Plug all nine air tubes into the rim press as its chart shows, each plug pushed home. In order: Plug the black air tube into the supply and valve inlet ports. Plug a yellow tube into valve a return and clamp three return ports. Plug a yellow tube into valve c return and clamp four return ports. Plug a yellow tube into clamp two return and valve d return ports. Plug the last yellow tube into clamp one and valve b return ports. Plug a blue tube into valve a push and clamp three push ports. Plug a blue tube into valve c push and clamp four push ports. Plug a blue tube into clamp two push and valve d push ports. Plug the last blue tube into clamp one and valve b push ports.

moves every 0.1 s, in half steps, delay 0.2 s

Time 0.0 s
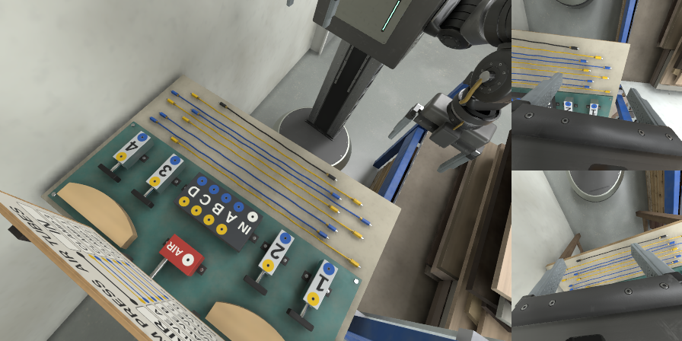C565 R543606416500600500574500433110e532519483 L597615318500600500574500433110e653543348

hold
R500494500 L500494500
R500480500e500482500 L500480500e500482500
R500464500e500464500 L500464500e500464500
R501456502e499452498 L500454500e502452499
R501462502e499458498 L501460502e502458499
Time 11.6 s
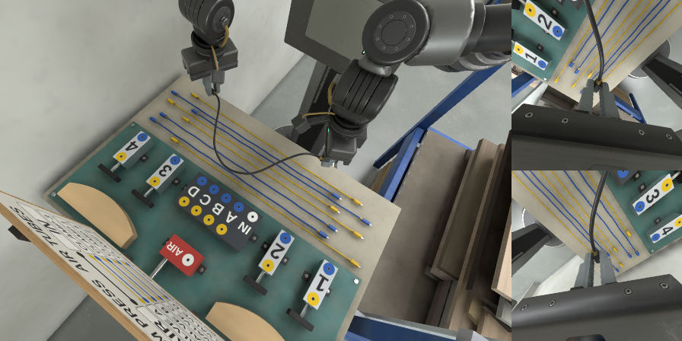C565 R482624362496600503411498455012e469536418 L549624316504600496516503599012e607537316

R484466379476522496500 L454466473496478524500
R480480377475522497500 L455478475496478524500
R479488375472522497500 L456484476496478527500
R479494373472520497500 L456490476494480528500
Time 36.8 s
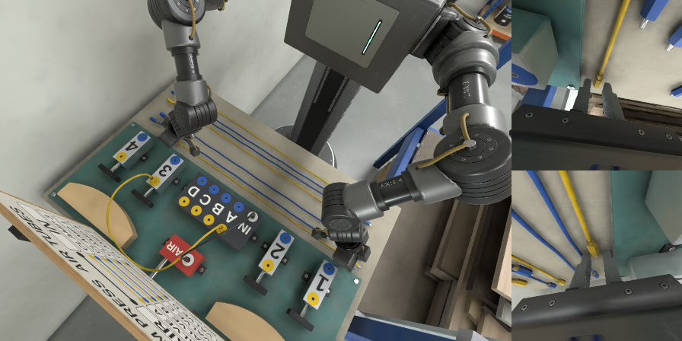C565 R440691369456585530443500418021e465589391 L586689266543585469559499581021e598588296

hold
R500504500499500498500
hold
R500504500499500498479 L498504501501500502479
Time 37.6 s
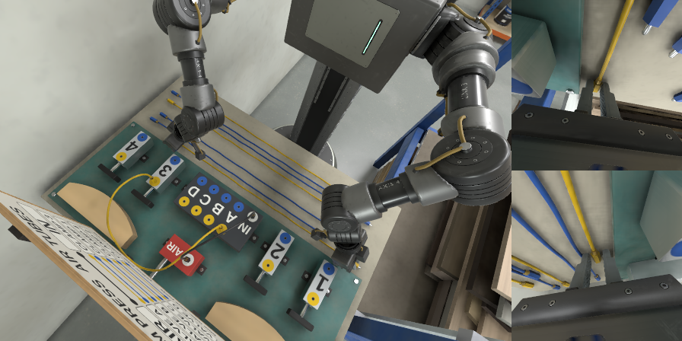C565 R443691367456585530443500418016e467590389 L586691266543585469559500581012e598589296

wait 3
R500478500497504499500 L501478502502498503500
R501450502494508499500 L501452504504494507500
R502414503488518496500 L499414506508488512500
R504394509482526495500 L499394513511484517500
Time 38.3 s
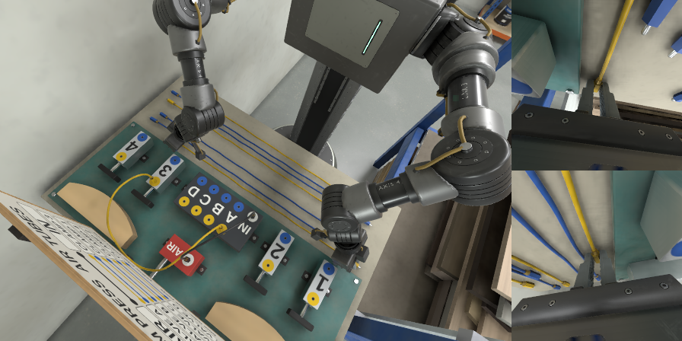C565 R443691367456585530443500418012e467589389 L586691266543585469559500581012e598588295

R506384513478532495500e470404557 L490384525512480523500
R508388516476534496500e485396558 L481388536511478524500e557414511
R512394518479532497500e490402559 L469394548511478521500e534410523
R513400520480530499500 L461400557510480520500e523416528
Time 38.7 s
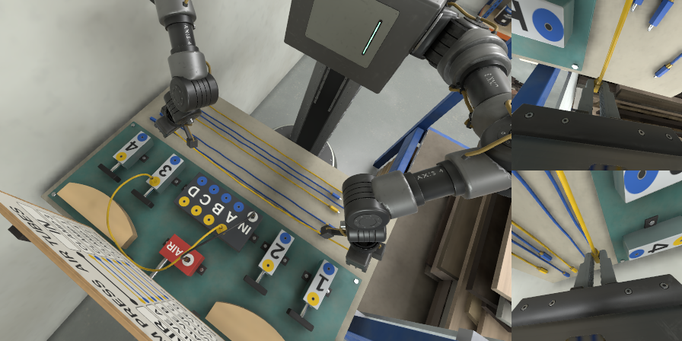C565 R444672368463589526431493428012e462574397 L586672268535591478551501586012e609574295

R512406523482530498500 L450406563509480518500e516428528
R508412523483528499500e502426558 L444410568508480519500e509430532
R508414523481528500500e507426558 L442414569506480520500e506434534
R510414522482528502500 L442414569505482518500
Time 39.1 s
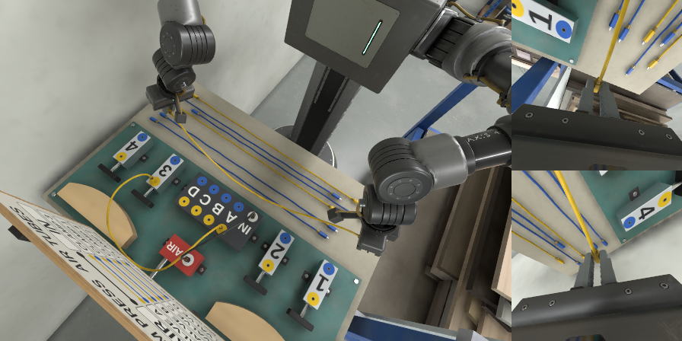C565 R447652371469593520418484445012e459557409 L579652278524596489538501592012e615559299

R510414520481528503500e504442562 L442414569505482518500
R506414517481528503500e515438560 L438416566505480518500e505450533
R500418514479528504500e518442557 L431418562504478521500e501446538
R494420506477530505500e513452553 L423422557503478522500e495454537
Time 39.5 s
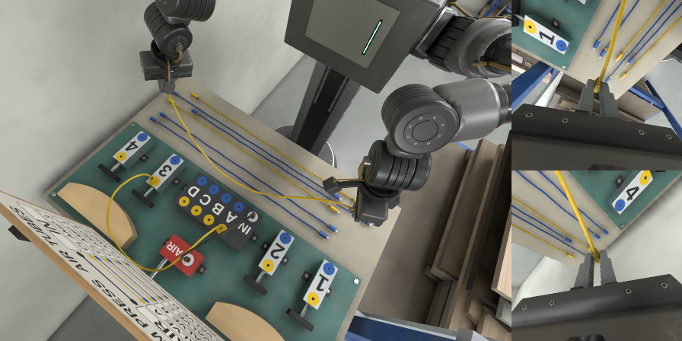C565 R448636375471595514409478464012e461544421 L568636291513599494526502596012e616547306

R487430492476532506500e507470541 L413430547501478523500
R478440476474532507500e506482527 L402442533499478524500
R465458461474530507500e502492511 L391456516497478525500
R457470449472530509500 L385470503497478525500
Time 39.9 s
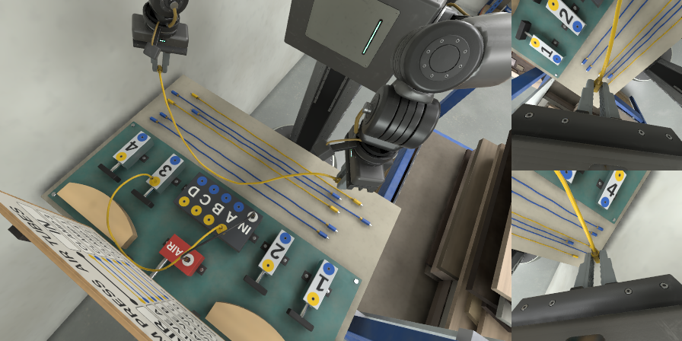C565 R448620377470595505405471486012e463535431 L553620303500600497511503599012e615538312

R451480443470530510500 L384480497496478527500
R452488441472530511500 L381488494496480527500
R453492442472528511500 L386492493494480528500
R455494441470528512500 L387496492491480527500
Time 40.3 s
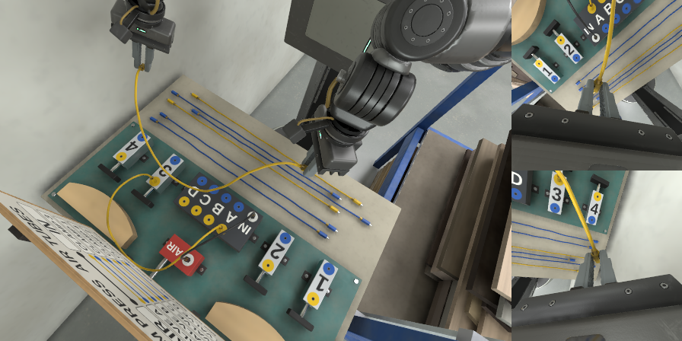C565 R440613368465593495407465512012e463534431 L532614305484599494496505600012e605538315

R456496443469526511500 L389496491491480527500
R454498444469526511500 L390498493491482527500
R455502446469526511500 L393504493492482529500
R456508447467526512500 L397508493490482528500
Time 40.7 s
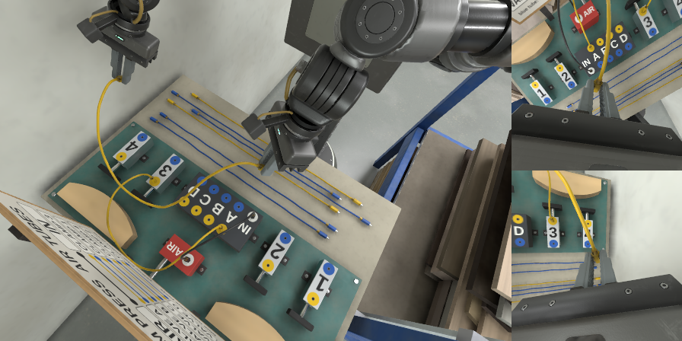C565 R431612357456589485414463536012e462538427 L510612304469594487481507598012e594542317

R461516451467526512500 L405516493488482529500
R466522458467526512500 L413524495488482529500
R474534467467526512500e473548484 L428536499491482530500
R481546474467524512500e468556487 L443546501491484530500
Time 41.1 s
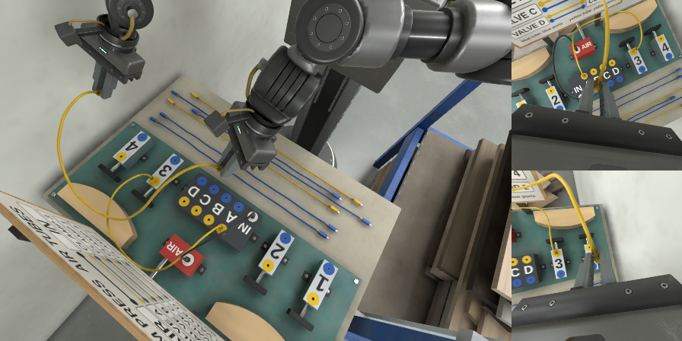C565 R422614347446581476425467557012e460543423 L490614303455586477468508594012e583548319

R487558484466524510500 L462558503489484531500
R493564493466522510500 L476566506488486529500
R501572502466522510500 L491574508488486529500
R504578507466522510500 L499578510490486528500
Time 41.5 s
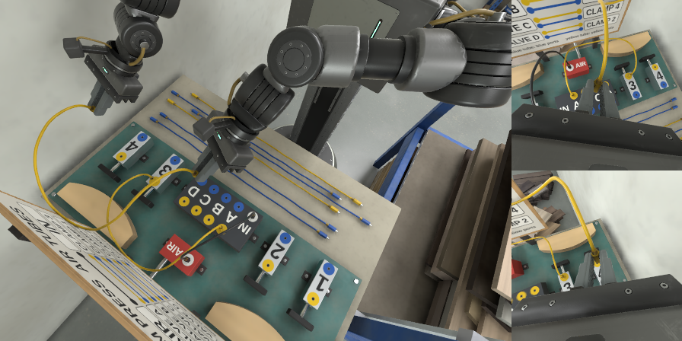C565 R418622342436570469438477575012e455553420 L478622303442575467456506590012e578557317

R508588512466524510500 L506588513491486530500
R509596513469522508500 L507596515491488527500
R513608516478514507500e499572458 L513608516493492519500e481580489
R513610516488508503500e499572462 L514612517497496509500e481576496
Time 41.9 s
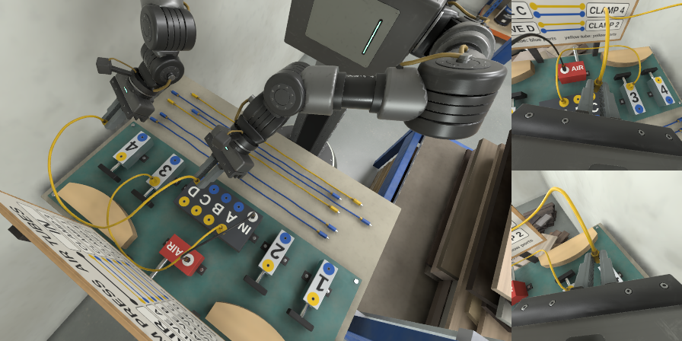C565 R418637342427558465452492587012e452563415 L477637305433560456447503585012e576569313

R511604517e500568471 L513602516498498504500e482568498
R510588515 L510588515e486560500
R508568512e491558494 L508568512
R507550510e488552503 L505550508
